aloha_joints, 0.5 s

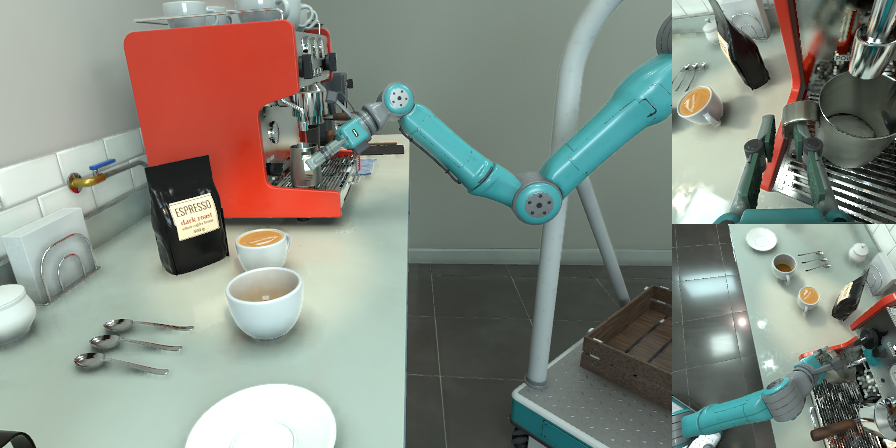R joints 43 36 96 22 -75 -6, 943 -485 147, 83 -27 -49, -41 -89 -19, 19. Camera 1482 363 373, -54 -77 -35, -81 59 -6
[0.754, 0.632, 1.684, 0.392, -1.316, -0.104, 0.20]

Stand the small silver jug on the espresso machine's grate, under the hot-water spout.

[0.804, 0.567, 1.895, 0.422, -1.463, -0.076, 0.44]
